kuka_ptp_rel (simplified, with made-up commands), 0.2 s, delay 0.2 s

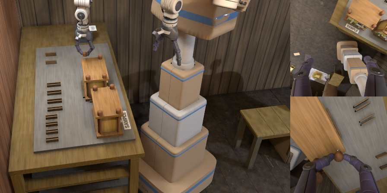R joints 91 37 -126 81 -55 6 -165, 419 -359 191, 0 0 -100, 50 -87 0, 19, tips 0 -18 145, 0 18 146. L joints 115 26 -100 110 -84 21 -97, 360 196 418, 0 0 -100, 0 -100 0, 126, tips 0 75 146, 0 -74 147. Torso joints 746. Base. Camera 1336 1091 1205, -55 -57 -61, -74 67 4

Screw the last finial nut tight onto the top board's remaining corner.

R: PTP_REL {A1 -1.04, A2 -0.54, A3 -0.29, A4 -1.23, A5 0.91, A6 0.18, A7 -1.15}
R: GRIP(4.0)
